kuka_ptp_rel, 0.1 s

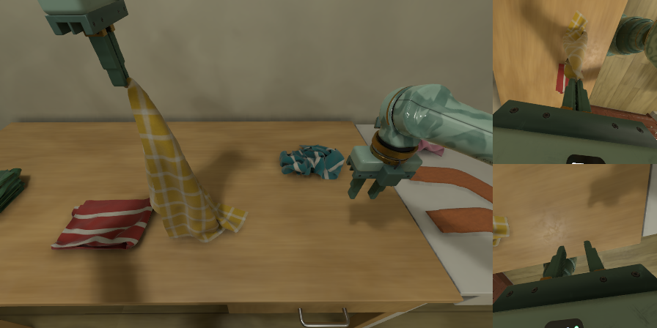R joints 79 56 -73 113 123 -119 97, 434 -262 1021, 0 0 -100, -1 -100 0, 35. L joints 126 36 -95 85 163 -133 10, 482 205 1263, 0 0 -100, -100 -1 0, 2. Torso joints 369. Base. Head 0 45. Camera 137 0 1409, 71 0 -71, 0 -100 0

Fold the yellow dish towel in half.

L: GRIP(2.3)
